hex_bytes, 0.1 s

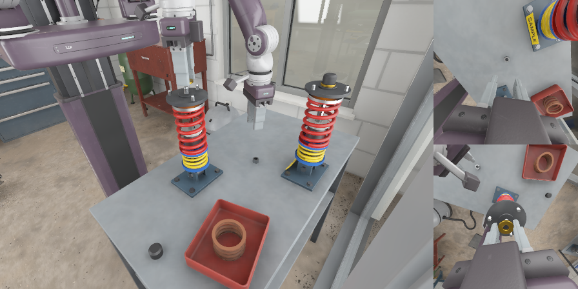R -80 155 501, -1 100 0, -19 0 -98, 33. L 102 319 567, -1 100 0, 26 0 -97, 36. Base. Camera 479, -2 57 82, 100 4 0

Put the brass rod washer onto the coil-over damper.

800800800800800800FFF82A8049038087F27099D6800800800
